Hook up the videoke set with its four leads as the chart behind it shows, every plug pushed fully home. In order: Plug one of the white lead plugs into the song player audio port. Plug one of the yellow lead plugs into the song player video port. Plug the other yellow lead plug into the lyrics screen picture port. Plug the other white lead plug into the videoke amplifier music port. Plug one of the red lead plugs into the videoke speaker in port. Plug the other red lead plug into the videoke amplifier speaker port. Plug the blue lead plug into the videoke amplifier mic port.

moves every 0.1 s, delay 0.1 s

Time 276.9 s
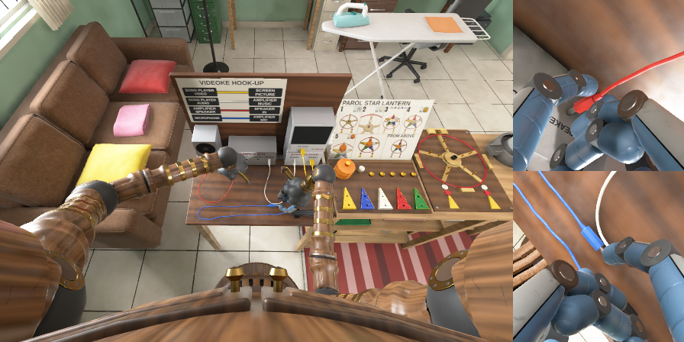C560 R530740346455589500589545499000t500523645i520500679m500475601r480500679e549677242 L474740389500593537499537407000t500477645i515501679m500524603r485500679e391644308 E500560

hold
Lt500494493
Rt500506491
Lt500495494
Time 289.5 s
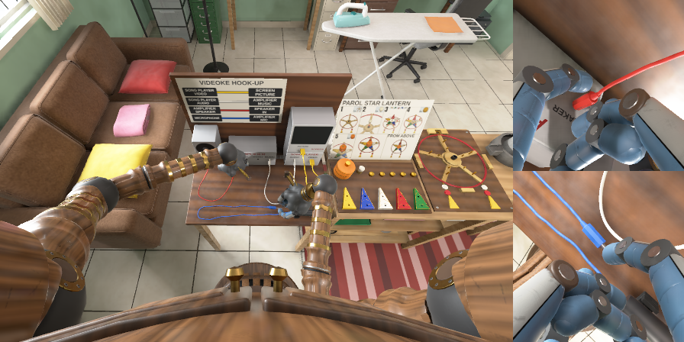C560 R530740341456589508588545486000t500523645i520500679m500475601r480500679e540675233 L474738392500593538499538407000t500478647i523500679m500524602r478500679e392643310 E500560

R490510503500498500500 Lt500494492
R487515504500498500500 Lt500494491
R490514503500498500500t500506491 Lt500494492
R495512501t500506490
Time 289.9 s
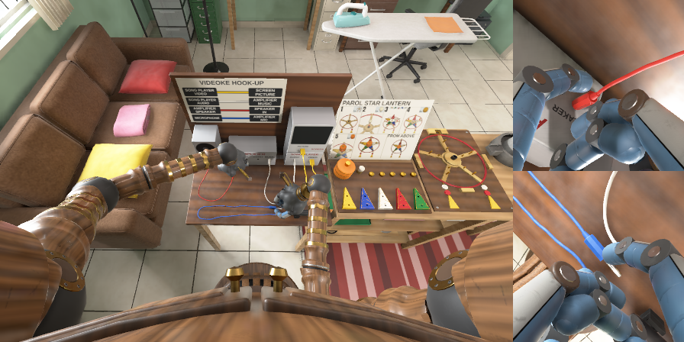C560 R526746342456590506589545488000t500522646i520500679m500476602r480500679e542675235 L474738392500593538499538407000t500478646i523500679m500524602r478500679e392643310 E500560

R499510499
R500507498t500505492 Lt500494493
Rt500505493
Rt500505494 Lt500494493
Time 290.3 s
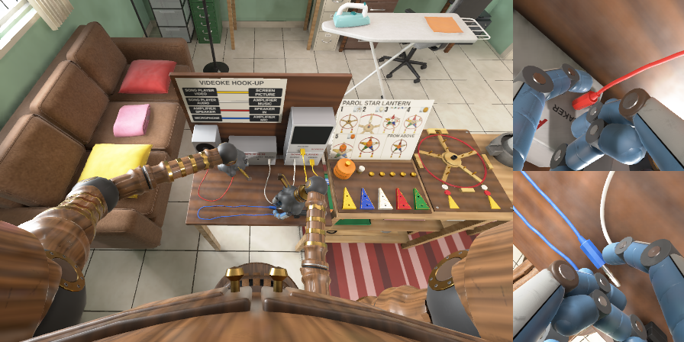C560 R525749342456589506589545488000t500523644i520500679m500475601r480500679e542675235 L474738392500593538499538407000t500478647i523500679m500525602r478500679e391643310 E500560

hold
Rt500505495 Lt500494492
Ri485500493r516500492 Lt500494491
Ri484500492
Rt500506491i484500491r515500492 Lt500494492
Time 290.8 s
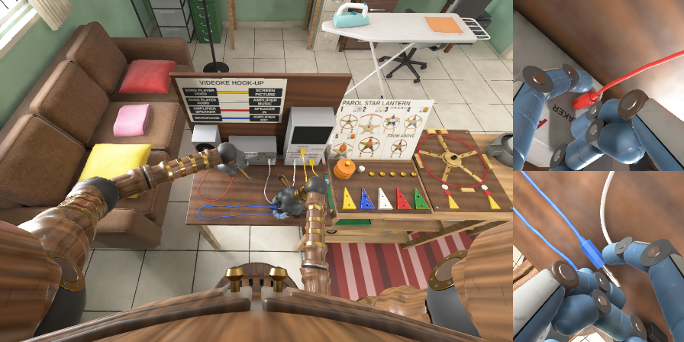C560 R525749342456589506589545488000t500522646i514500676m500476602r487500676e542675235 L474738392500593538499538407000t500478646i523500679m500524602r478500679e392643310 E500560

Ri485501490r514501491 Lt500494493
Ri484501489r515501490 Lt500495494
hold
Rt500505493
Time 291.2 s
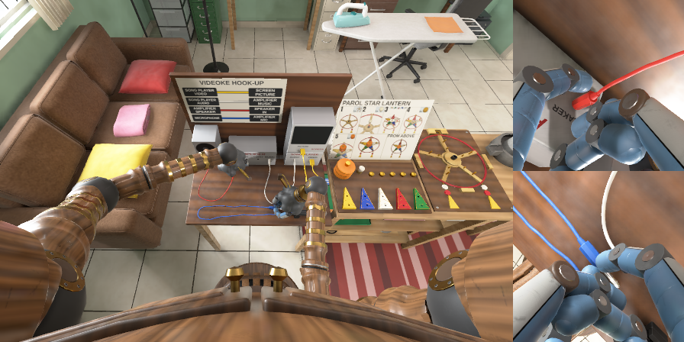C560 R525749342456589506589545488000t500523645i510500675m500476602r490500674e542675235 L474738392500593538499538407000t500478647i523500679m500525602r478500679e392643310 E500560

Rt500505494 Lt500494492
Lt500494492
Lt500494491
Lt500494492
hold
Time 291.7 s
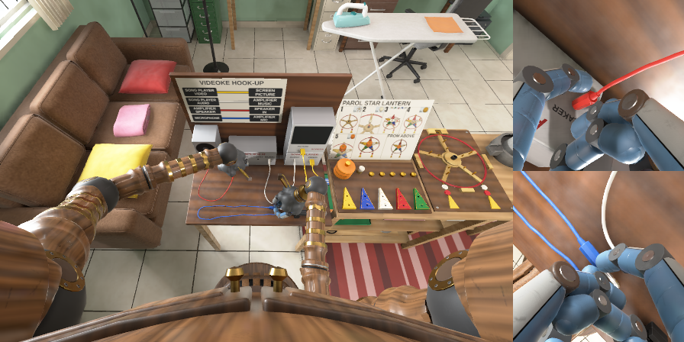C560 R525749342456589506589545488000t500523645i510500675m500476602r490500674e542675235 L474738392500593538499538407000t500478646i523500679m500525602r478500679e392643310 E500560

Lt500494493
R500493500500499500500 L501491490t500494493
R499481502500497500500 L501476475e485495493
R497477505500492500500 L501471461500502499500e478494488
R494482508500487501500 L503478453500505498500t500494492e477497482
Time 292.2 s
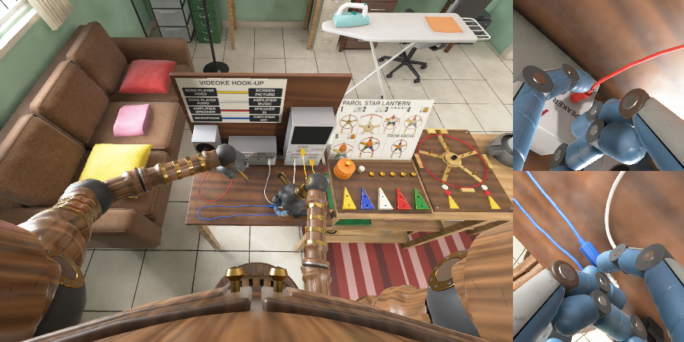C560 R524743343456590503589544494000t500523646i510500675m500475601r490501674e544676237 L474730383502592538499538408000t500478647i523500679m500524602r478500679e385641306 E500560

R494488511500484501500 L508489457500509497500t500494492e479497484
R494491513500484500500 L512497471500513494500t500494492
R494491513500484500500 L514501481499516493500
R493491512500483501500 L514502485498518492500
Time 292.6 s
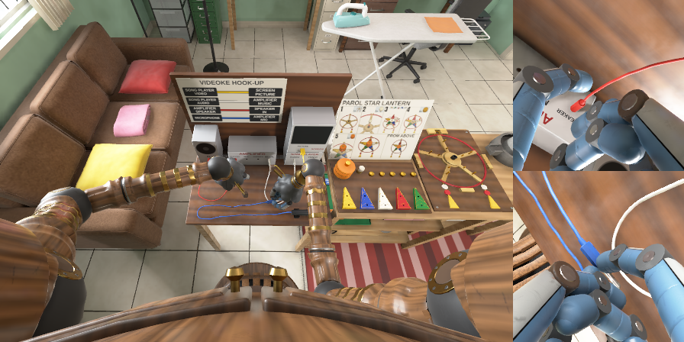C560 R521738349457590492588544516000t500522645i510500675m500476602r490501674e556677250 L479727369516592537485539409000t500478646i523500679m500524602r478500679e376639301 E500560

R493491512500483501500 L514502486498518492500t500494493
R493490512500484501500 L515502485498518492500
R494492509500488501500 L515502485498518492500e491479515
R498496503500494501500 L515502486497518492500t500494492e494475521
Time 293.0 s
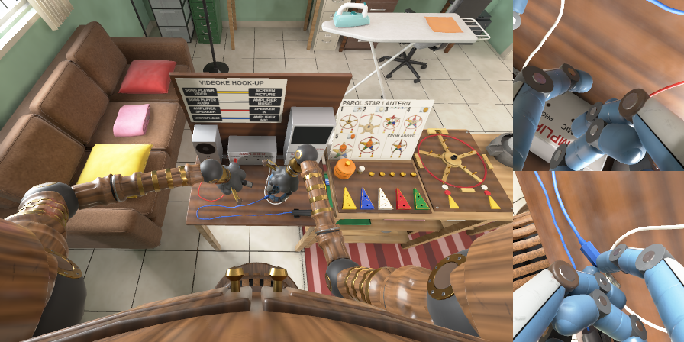C560 R518735353459590482582544536000t500523646i510500675m500475602r490501674e566676263 L486728362535590528465540415000t500478648i523500679m500525602r478500679e372632303 E500560

L515502486496518492500
R501499499 L515501486495517492500t500494492
L515501486495518493500t500494491
L516502487495518493500
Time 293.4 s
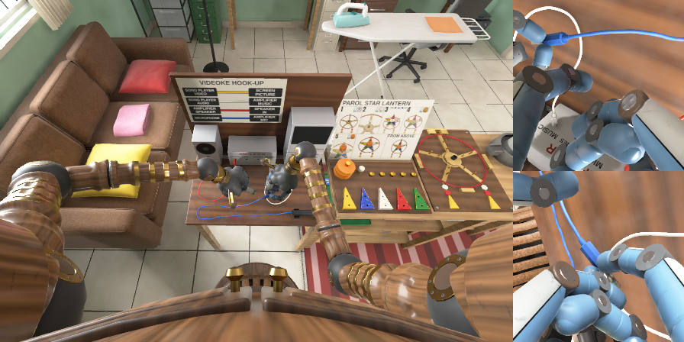C560 R518735354459589482581545537000t500522645i510500675m500476602r490501674e566676264 L493729356549586511448539424000t500478646i523500679m500524602r478500679e372621315 E500560

L516502489495517493500t500494492e518475534
L515502490494517494500t500494493e517492520
L516502489494517495500t500495494e517505511
L517501487494517495500
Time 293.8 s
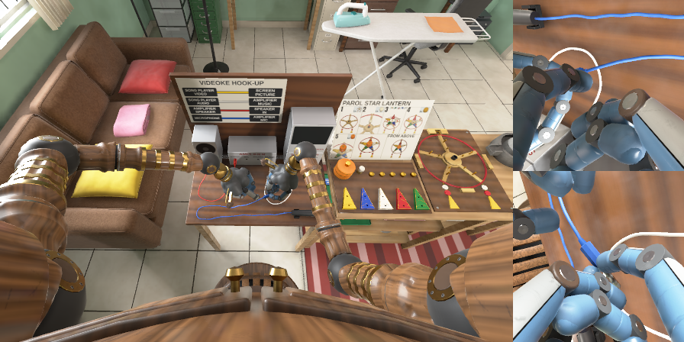C560 R518735353459589482581545537000t500523646i510500675m500476602r490501674e566676263 L500731350557582490433539436000t500478647i523500679m500525602r478500679e379616324 E500560

L514500489495514496500
L507500494497507497500
L503500497499502499500t500494492
Lt500494492
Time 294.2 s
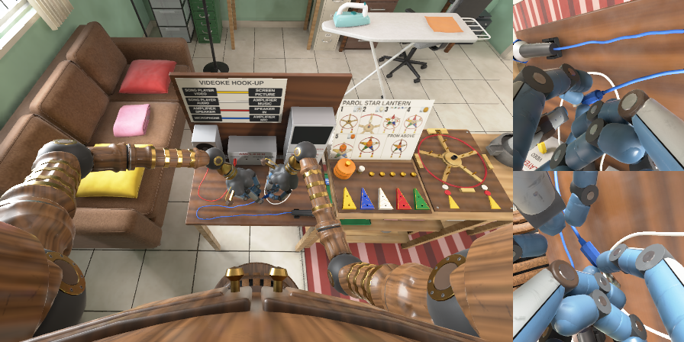C560 R517735353459589482581545537000t500522646i510500675m500476602r490501674e566676263 L503731347558578479427539443000t500478646i523500679m500524602r478500679e382620324 E500560

hold
L503503502
L508510506t500494493
L512513507
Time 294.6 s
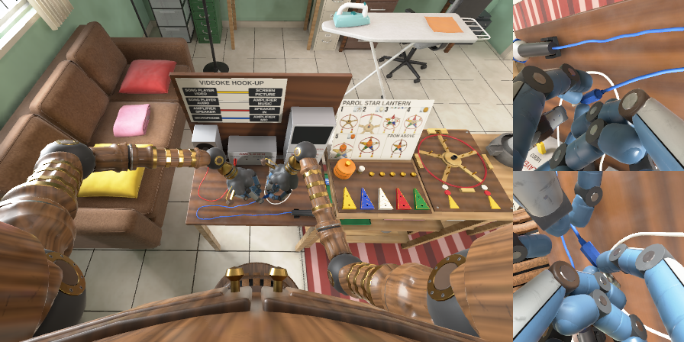C560 R518735354459589482581545537000t500523645i510500675m500476602r490501674e566676264 L505733349558578478427539443000t500478646i523500679m500525602r478500679e385622324 E500560

L513512506500501501500t500494493
L512509504e517505507
L511505502t500494492e513503505
L508502501t500494492e508503503
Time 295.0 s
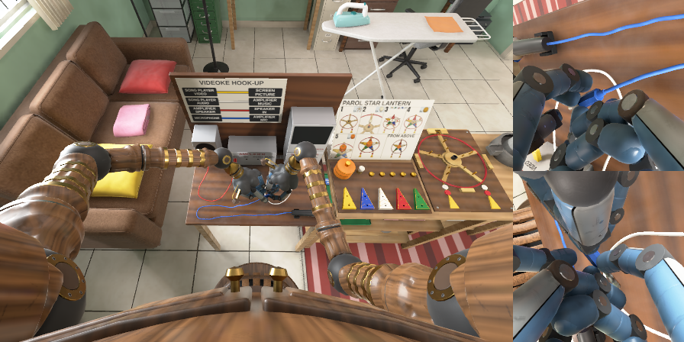C560 R517735353459589482581545537000t500522646i510500675m500475602r490501674e566676263 L510737351557579477426538444000t500478647i523500679m500524603r478500679e392625326 E500560

Lt500494491e504502501
hold
Lt500494492
Lt500494493
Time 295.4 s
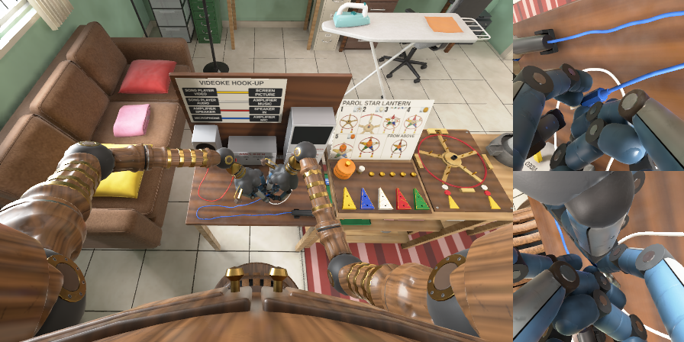C560 R518735353459589482581545537000t500523645i510500675m500476602r490501674e566676263 L511738351557579478426538444000t500478646i523500679m500525602r478500679e392625326 E500560

Lt500495494i492500500r508500500
hold
Li492500499r508500499
Li494500499r505500499
Lt500494492i494500499r506500499
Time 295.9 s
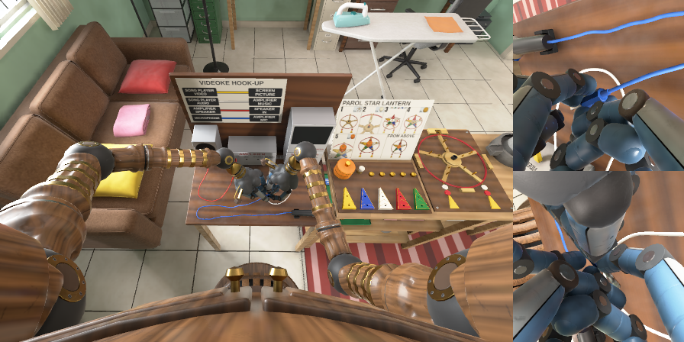C560 R517735353459589482581545537000t500523646i510500675m500475602r490501674e566676263 L511738351557579478426538444000t500478647i516500679m500524602r484500679e392625326 E500560

Lt500494492i492499499r508500499
Li492499499
Li489499496r511500496
Lt500494493i487499493r514500493
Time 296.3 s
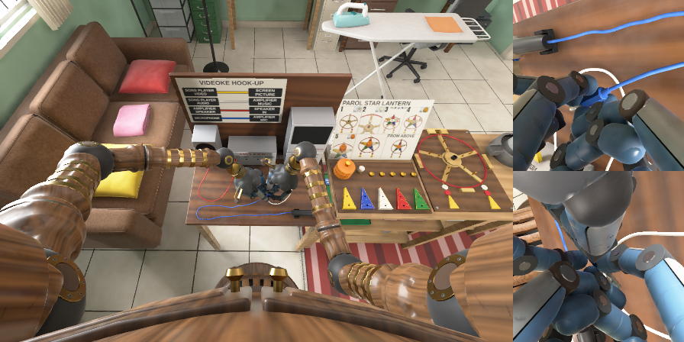C560 R518735353459589482581545537000t500523645i510501675m500476602r490501674e566676263 L511738351557579478426538444000t500478646i515500682m500525602r485500682e392625326 E500560

Li489499494r513501493
L501500499
hold
hold
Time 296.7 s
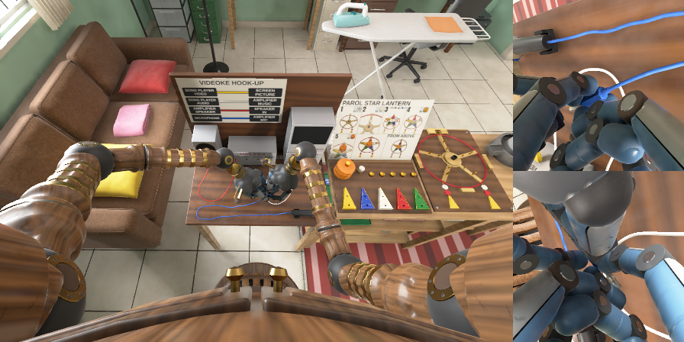C560 R518735353459589482581545537000t500523646i510501675m500475602r490502674e566676263 L511738351557579478426538444000t500478646i515500682m500524603r486500681e392626326 E500560

hold
Ri508500500r492500500
Rt500506491
Rt500506491
Ri511500503r489499503
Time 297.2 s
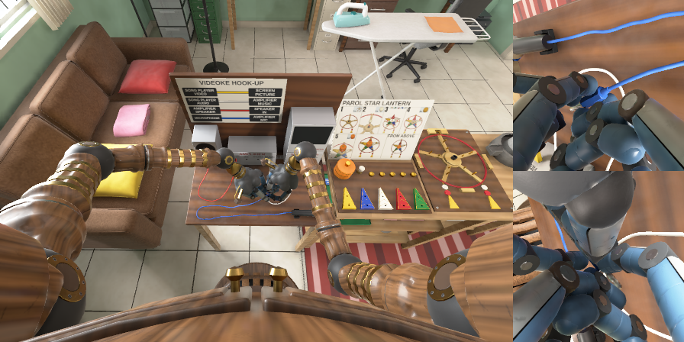C560 R517735353459589482581545537000t500523644i515501674m500476602r484502674e566676263 L511738351557579478426538444000t500478647i515500682m500524602r486500681e393626326 E500560

Ri505500504r495499504
Rt500505493i502499503r499499503
Rt500505494i498499502r503499502
Rr502499501
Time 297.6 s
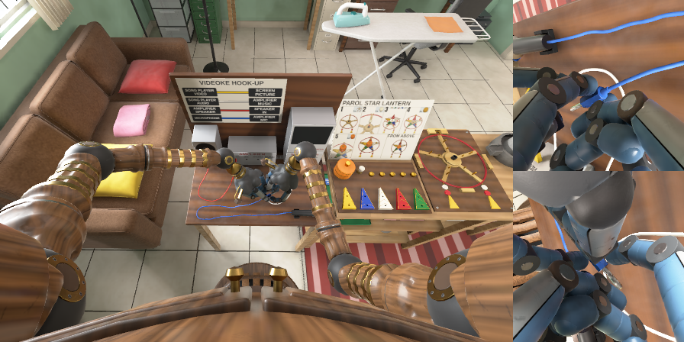C560 R517735353459589482581545537000t500523644i522500678m500475601r478501678e566676263 L511738351557579478426538444000t500477646i515500682m500524603r486500681e393626326 E500560

Rt500505495
Ri499500501
hold
hold
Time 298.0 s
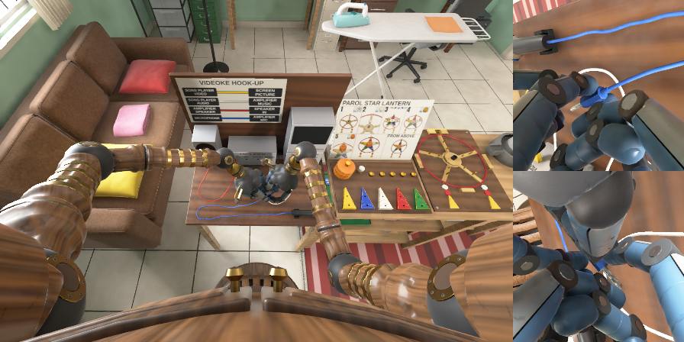C560 R518735353459589482581545537000t500522646i520500679m500476602r480500679e566676263 L511738351557579478426538444000t500478647i515500682m500524602r486500681e393626326 E500560

R514487505500499499500t500506491
R528476509501498498500t500506491 L500499500501498500500
R533478504504495493500t500506491 L496499505504493502500
R530485496506492488500 L492499510506487505500
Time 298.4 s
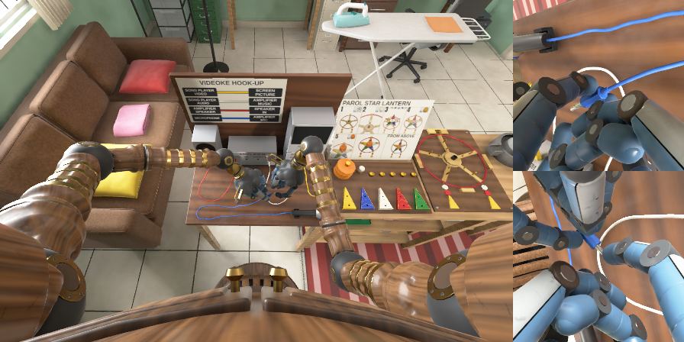C560 R527728356464592483582540541000t500523645i520500679m500476602r480500679e568675265 L510738352557580483429538441000t500478646i515500682m500524603r486500681e391624327 E500560

R526489491506491487500 L492498510506485506500e492488503
R524491491507491487500t500505493 L493498509506485505500e491503492
R524492491508490487500t500505494 L493499510506485506500e491512486
R526492490509490487500 L492499512506484507500
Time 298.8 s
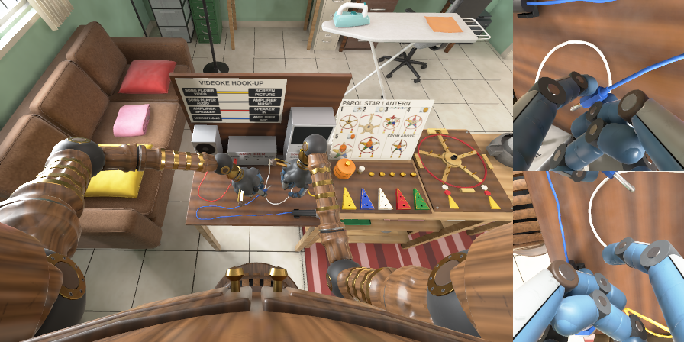C560 R538724353481598489581522554000t500523645i520500679m500475601r480500679e565676260 L507738357553585500439538431000t500477647i515500682m500524602r486500681e388622326 E500560

R526493490509490486500t500505495 L492499513506483508500
R527493490510490486500 L493499513506483508500
R527492490511490487500 L493499513505483508500
R527492490511490487500t500506491e468497467 L493499514504482509500
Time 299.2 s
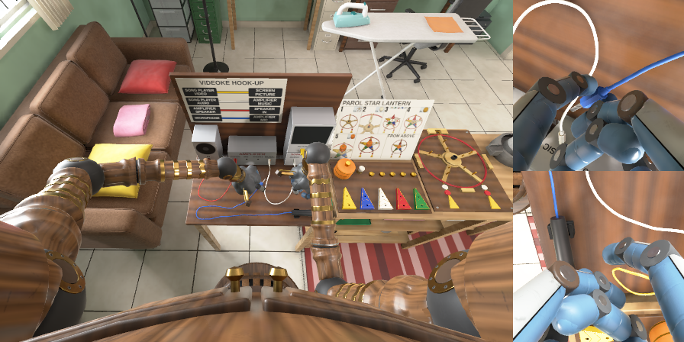C560 R552720350502600505573495568000t500522646i520500679m500476602r480500679e552677245 L503738365539590521455538419000t500478646i515500682m500524603r486500681e386633316 E500560

R528493490511490487500t500506490 L494499514504483509500
R528493489512490488500t500506491 L494500514503483509500
R520495492509493491500 L493500514502483510500e521513500
R509498496504497495500 L493500514502483510500e523511504
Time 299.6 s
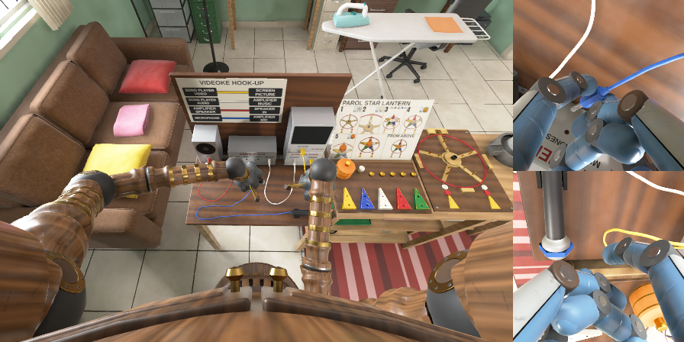C560 R563718347515596521561474575000t500523645i520500679m500476602r480500679e539674231 L499738373520593532472537411000t500477647i515500682m500524602r486500681e393641314 E500560

R502500499t500505493 L491501518501483508500e521509504
Rt500505494 L488501522501483506500e518507504
L487501522500485503500e513505503
Rt500505494 L487501521500488501500e509503502
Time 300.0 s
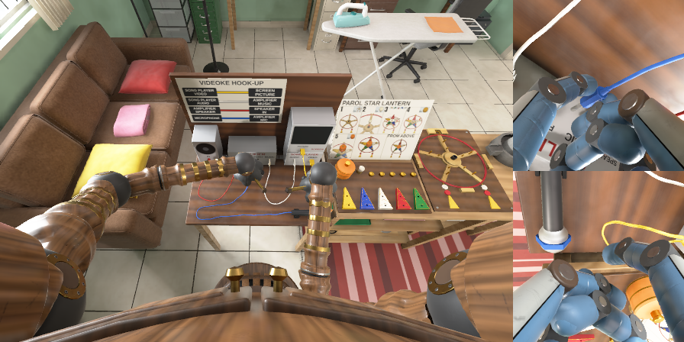C560 R564718347517596522560472575000t500522646i520500679m500475601r480500679e539674230 L493738382504593535492536407000t500478647i515500682m500524603r486500681e400643314 E500560

L490500514501492501500
Rt500506491 L496499504
L500499499
L501499499500500500500
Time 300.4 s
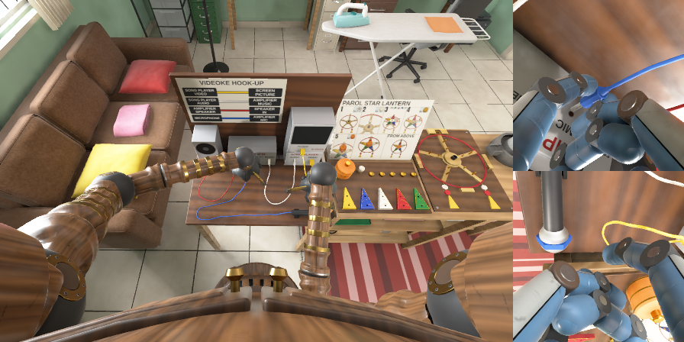C560 R564718347517596522560472575000t500523644i520500679m500476602r480500679e539674230 L491738386501593536498536407000t500477646i515500682m500524602r486500681e401644315 E500560

hold
hold
Rt500505493 L498500501
Rt500505494 L495500504
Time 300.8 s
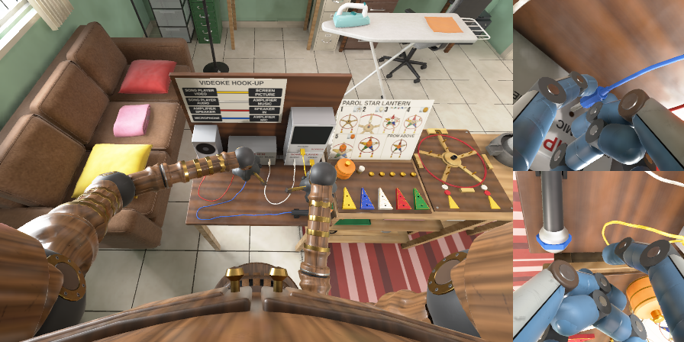C560 R564718347517596522560472575000t500523645i520500679m500475601r480500679e539674230 L490738387501593536498536407000t500478647i515500682m500524602r486500681e401644315 E500560

Rt500505494 L495500505
Rt500505495 L498500504
L500499504
Rt500506493 L501499505
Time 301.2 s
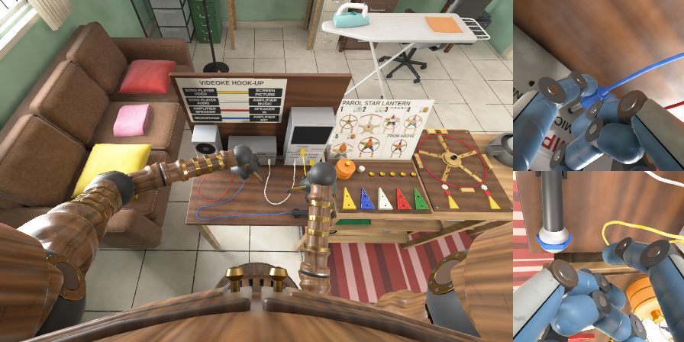C560 R564718347517596522560472575000t500522646i520500679m500476602r480500679e539674230 L489739389501593536498536407000t500477646i515500682m500524603r486500681e401643315 E500560

Rt500506491 L501499506
Rt500506491 L501499507
L500499507
L500499507
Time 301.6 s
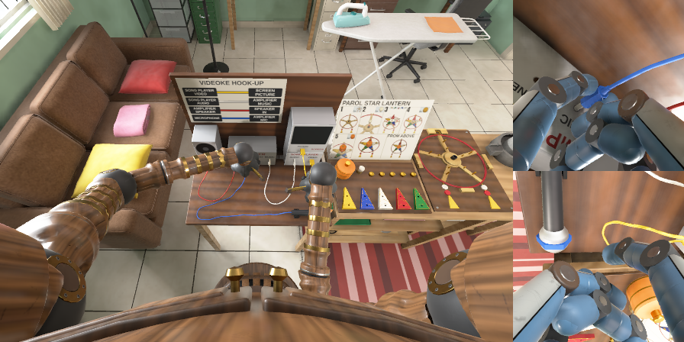C560 R564718347517596522560472575000t500523645i520500679m500476602r480500679e539674230 L489739392501594535498535407000t500478647i515502682m500524602r486503681e402643317 E500560

L500499507
Rt500505493
Rt500505494
Rt500505494
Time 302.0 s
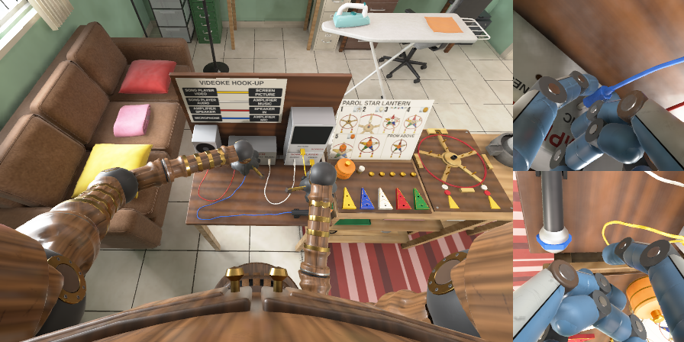C560 R564718347517596522560472575000t500523645i520500679m500475601r480500679e539674230 L489739394501594535498535406000t500478646i515501681m500524603r487504681e403643317 E500560

hold
L500498499
Rt500506491 L500497498
Rt500506491
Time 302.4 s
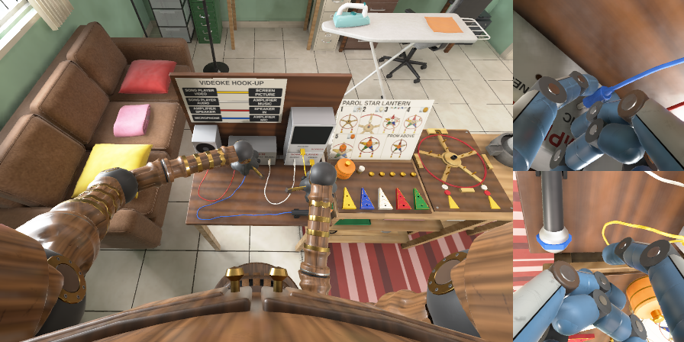C560 R564718347517596522560472575000t500522645i520500679m500476602r480500679e539674230 L489739393501593536498536407000t500477647i515500681m500524602r487503681e403643317 E500560

hold
hold
Rt500505493 Li508500501r496500501
Lt500494490i508499501r494500500
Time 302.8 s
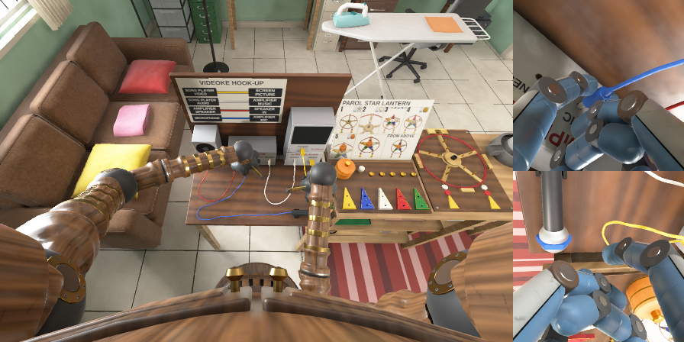C560 R564718346517596522560472575000t500523644i520500679m500475601r480500679e539674230 L489739393501593536498536407000t500478646i516500682m500524603r486503681e403643317 E500560

Rt500505494 Li508499501r492500501
Li508499500r494500500
Rt500505495 Li502500498r499499500
Lt500495493i498500497r501498499
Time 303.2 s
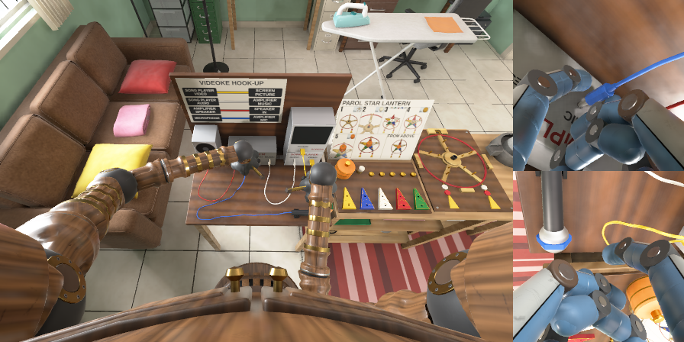C560 R564718346517596522560472575000t500522646i520500679m500475601r480500679e539674230 L489738393501593536498536407000t500477644i524499681m500524602r479503681e403643317 E500560

Li496501498
Rt500506491 Lt500495494r501498499
Rt500506491 Lt500495494
Lt500494494r499499499
hold
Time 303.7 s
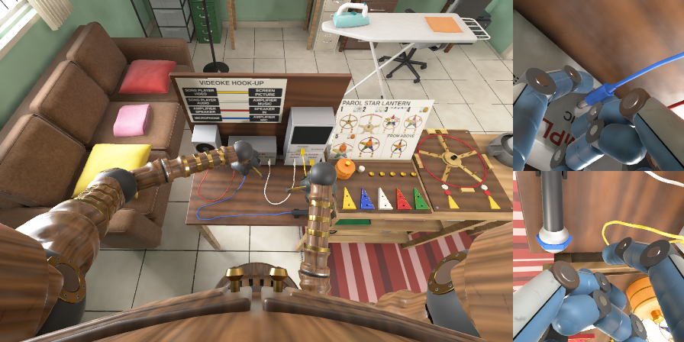C560 R564718347517596522560472575000t500523645i520500679m500476602r480500679e539674230 L489738393501593536498536407000t500478646i521500679m500525602r481500680e403643317 E500560

Lt500494493
Rt500505493 L500499498t500494491e500498503
Rt500505494 L501499494501499500500t500494491e499499500
L501499489
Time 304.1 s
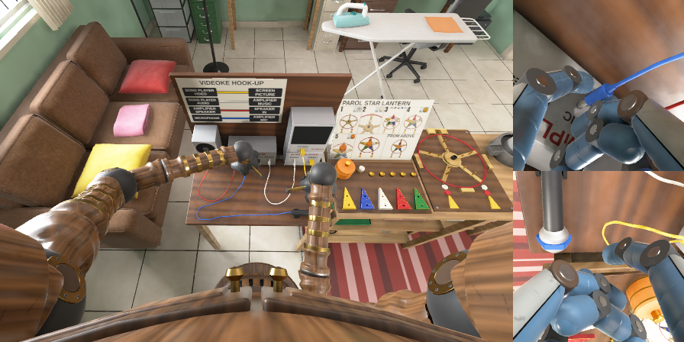C560 R564718346517596522560472575000t500523645i520500679m500475601r480500679e539674230 L489738393501593536498536407000t500477646i520500679m500524602r480500679e402642317 E500560

Rt500505494 L500500486501499500500
L500501487
Rt500506491 L501500492501500500500t500495493
Lt500495494
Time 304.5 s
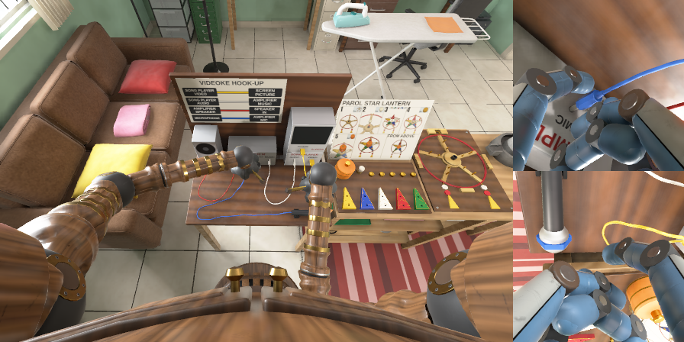C560 R564718347517596522560472575000t500522646i520500679m500476602r480500679e539674230 L489739389501593537499537407000t500477645i520500679m500524602r480500679e401644314 E500560

hold
hold
Lt500494493i492500499r508500499
Rt500505493 Lt500494491
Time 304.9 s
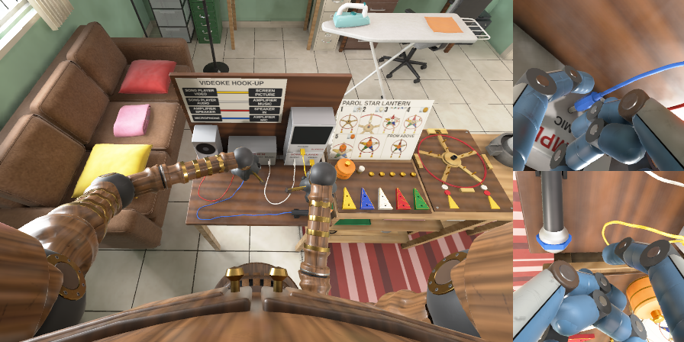C560 R564718347517596522560472575000t500523644i520500679m500475602r480500679e539674230 L489739388501593538499538407000t500478646i520500679m500524602r480500679e401644314 E500560

Rt500505494 Lt500494491i492500499r508500499
Li492500498r508500498
Rt500505495
Li494500499r509499498
